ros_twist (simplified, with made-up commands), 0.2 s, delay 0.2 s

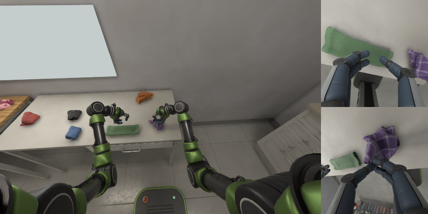R 570 -2 928, 10 36 -93, -25 -89 -37, 0, tips 0 -6 145, 12 5 147, -12 6 146. L 588 246 923, 20 -10 -97, 27 -95 15, 22, tips 0 20 146, 12 -19 146, -12 -18 146. Base. Head -3 49. Camera 112 -3 1600, 66 -3 -75, -5 -100 0

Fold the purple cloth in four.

right_twist: {linear: {x: 0.006, y: -0.004, z: 0.066}, angular: {x: 0.08, y: -0.04, z: 0.00}}
right_gripper: {position: 0.000}
right_thumb: {thumb_x: 0.000, thumb_y: 0.000, thumb_z: 0.000}
right_index: {index_x: 0.000, index_y: 0.000, index_z: 0.000}
right_middle: {middle_x: 0.000, middle_y: 0.000, middle_z: 0.000}
left_twist: {linear: {x: -0.006, y: -0.027, z: -0.005}, angular: {x: -0.22, y: 0.01, z: 0.00}}
left_gripper: {position: 0.040}
left_thumb: {thumb_x: 0.000, thumb_y: 0.047, thumb_z: -0.001}
left_index: {index_x: 0.000, index_y: -0.042, index_z: 0.000}
left_middle: {middle_x: 0.000, middle_y: -0.045, middle_z: 0.000}
cmd_vel: {linear: {x: 0.000, y: 0.000}, angular: {z: 0.00}}
head: {pan: 0.00, tilt: 0.00}
